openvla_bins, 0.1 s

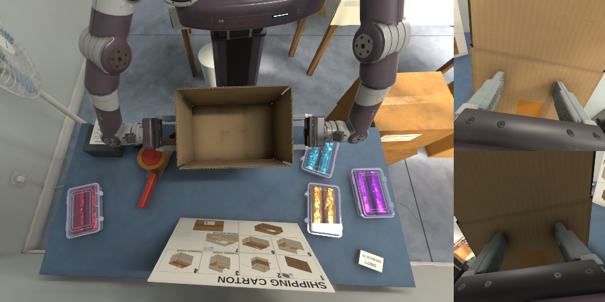R -141 -57 693, 100 -1 -2, 1 100 3, 82. L 181 -59 688, -100 2 2, -2 -100 -4, 81. Base. Camera 825, -2 -34 -94

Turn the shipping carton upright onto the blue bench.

128 128 129 106 128 128 219 128 128 129 106 128 129 217 128 128 128
